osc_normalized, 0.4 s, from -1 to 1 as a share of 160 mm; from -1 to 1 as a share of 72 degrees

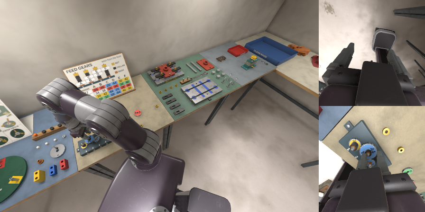R 479 -225 91, 0 0 -100, 38 -92 0, 29. L 357 284 237, 0 0 -100, 0 -100 0, 94. Base. Head -72 54. Camera -35 -68 826, 18 -55 -81, -95 -30 0

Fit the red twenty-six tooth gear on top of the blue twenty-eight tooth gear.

[0.159, -0.488, 0.107, 0.002, -0.001, 0.007, 0.21, 0.000, 0.000, 0.000, 0.000, 0.000, 0.000, -1.00, 0.000, 0.000, 0.000, 0.000, 0.000]
